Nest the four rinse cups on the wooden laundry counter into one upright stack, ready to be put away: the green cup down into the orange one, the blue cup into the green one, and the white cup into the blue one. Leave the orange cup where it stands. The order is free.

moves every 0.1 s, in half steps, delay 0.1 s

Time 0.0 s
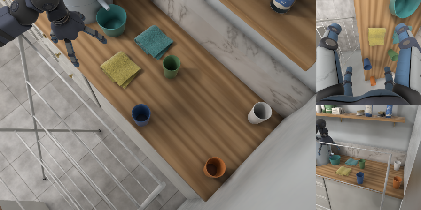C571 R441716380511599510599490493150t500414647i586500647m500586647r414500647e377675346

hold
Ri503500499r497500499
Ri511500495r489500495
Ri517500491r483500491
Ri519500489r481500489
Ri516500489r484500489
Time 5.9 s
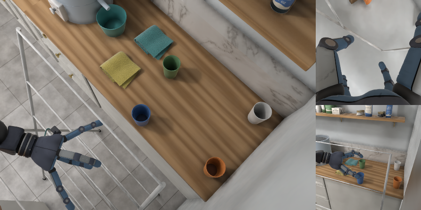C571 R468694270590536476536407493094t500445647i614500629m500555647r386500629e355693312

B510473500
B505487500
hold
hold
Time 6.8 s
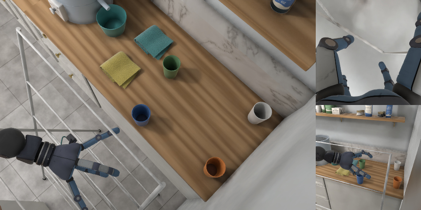C571 R475694266590536476536407493094t500445647i614500629m500555647r386500629e362693308

R500528500e500528500
R500542500e498540500
R500552500e496542500
R500550500e496542500
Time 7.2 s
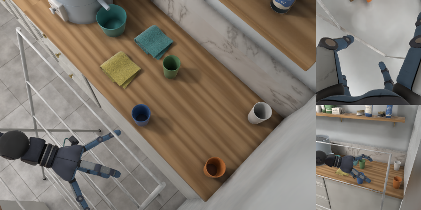C571 R475703266590536476536407493094t500445647i614500629m500555647r386500629e362700309

R500542500e500542500
R500542500e500542500
R500542500e500542500
R500534500e502542500
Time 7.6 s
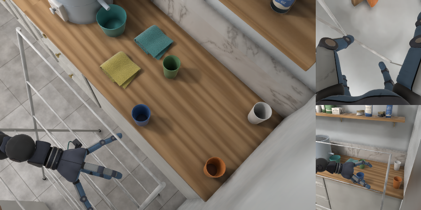C571 R475712266590536476536407493094t500445647i614500629m500555647r386500629e362709309

R500518500e506534497
hold
hold
hold
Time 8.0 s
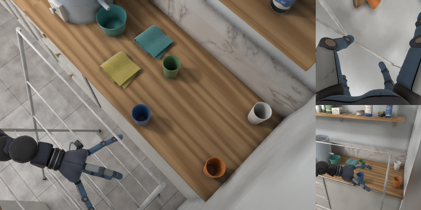C571 R475714266590536476536407493094t500445647i614500629m500555647r386500629e363713308

hold
R512502515510498497500
R524500531520496496500
R532500545528496495500
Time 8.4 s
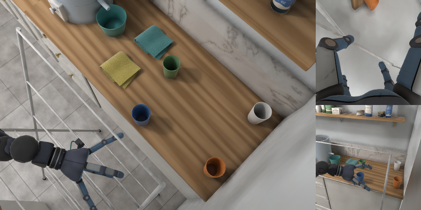C571 R478715269591536479534407487094t500445647i614500629m500555647r386500629e364713307

R535502552534496494500
R535504556536496496500
R533504556534496496500
R527508559534496498500
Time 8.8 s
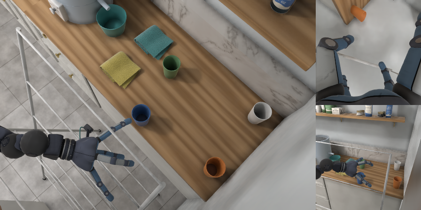C571 R485715281593537491531412465094t500445647i614500629m500555647r386500629e367714304

R523512560534496500500
R519514558534496502500
R515520559535496506500
R509528555535498508500
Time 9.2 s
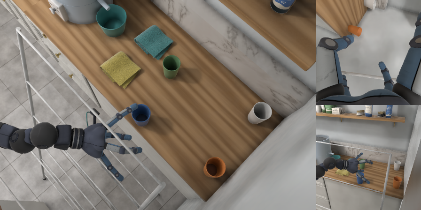C571 R489718294592539502534424445094t500445647i614500629m500555647r386500629e370714302

R498538553533500510500
R486552550532502514500
R478562549528504519500
R474560553529506521500
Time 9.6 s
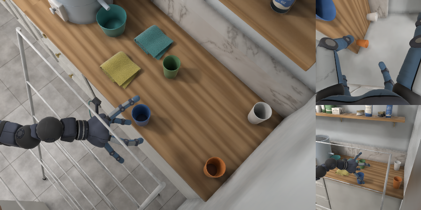C571 R487729305588546511539443428094t500445647i614500629m500555647r386500629e367714302

R473554560529506521500
R472546568527504521500
R471540576527504521500
R467534580527506521500
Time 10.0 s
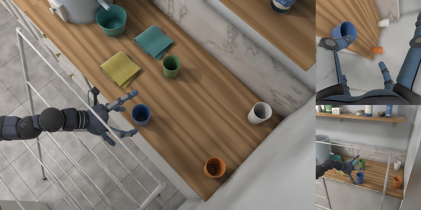C571 R481739320581556518543465417094t500445647i614500629m500555647r386500629e365714300

R461532579527506523500
R455532574527506523500
R450532567525506521500
R450530554522506519500
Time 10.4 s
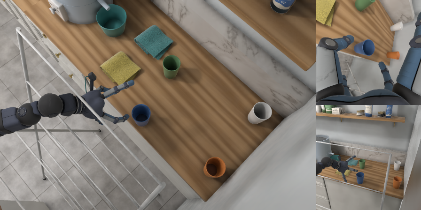C571 R471747336572564526542489410094t500445647i614500629m500555647r386500629e364714297

R460522539518504514500
R476512521509502509500
hold
hold
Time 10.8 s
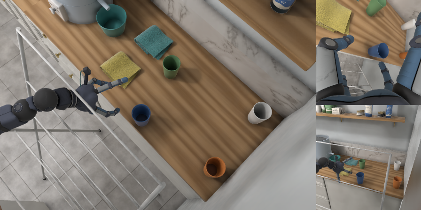C571 R465750341568567530540500408094t500445647i614500629m500555647r386500629e362713295

hold
hold
B503493500
B508482500
B514468501
